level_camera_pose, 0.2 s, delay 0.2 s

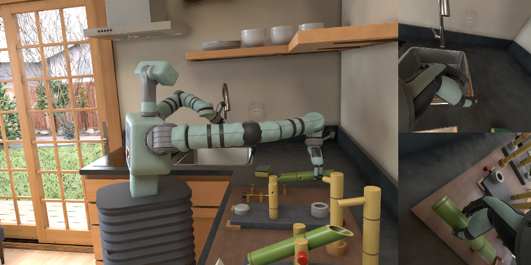R 437 448 1334, 4 91 41, -16 41 -90, 33, tips 13 16 104, 18 61 105, 4 62 105. L 162 338 1804, 77 62 -16, 1 -26 -97, 38, tips 13 -14 105, 18 -65 105, 4 -64 105. Base. Camera 538, -1 18 98, 100 6 0
R609612584504591541484541410033t500500500i500500500m500500500 L541585701577562484501474403038t500500500i500500500m500500500 B500500500

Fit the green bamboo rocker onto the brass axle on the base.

R606605587510590543475544414018t501512498i500492498m500495499
